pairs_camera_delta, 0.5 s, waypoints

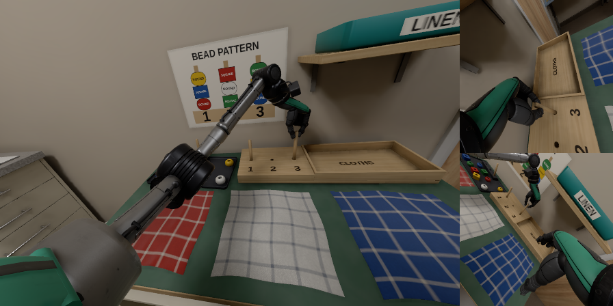R 378 -19 162, 18 81 56, -21 -53 82, 96, tips 15 -12 123, 21 106 124, 4 106 125, -13 107 122, -28 104 102. L 229 -65 529, 13 86 50, -95 26 -19, 1, tips 15 -36 124, 16 -58 125, 7 -45 63, -10 -43 56, -22 -41 51. Base. Head 32 17. Camera 381, -14 -86 -50

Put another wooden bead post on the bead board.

R: position x=+0 y=+0 z=+0 | L: position x=+0 y=+3 z=+2 grip=-1 thumb thumb_x=+1 thumb_y=-9 thumb_z=-3 index index_x=+1 index_y=+8 index_z=-3 middle middle_x=+0 middle_y=+0 middle_z=+0 ring ring_x=+0 ring_y=+0 ring_z=+0 little little_x=+0 little_y=+0 little_z=+0
